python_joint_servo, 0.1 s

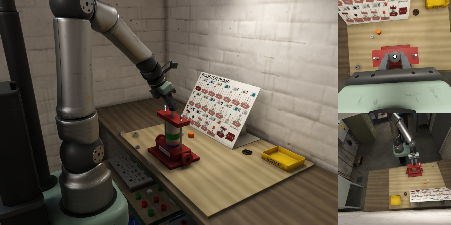R joints -37 -1 -6 128 -31 30 54, 446 177 241, 50 0 -86, 1 -100 0, 29. Torso joints 487. Base. Camera -92 -689 597, 48 80 -35, 85 -52 -1
arm.servo_j([-0.646, -0.018, -0.104, 2.228, -0.538, 0.529, 0.943])
arm.gripper.move(0.029)
torso.move(0.487)
base.move(0.000, 0.000, 0.000)

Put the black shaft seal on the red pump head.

arm.servo_j([-0.644, 0.007, -0.101, 2.250, -0.571, 0.494, 0.986])
arm.gripper.move(0.019)
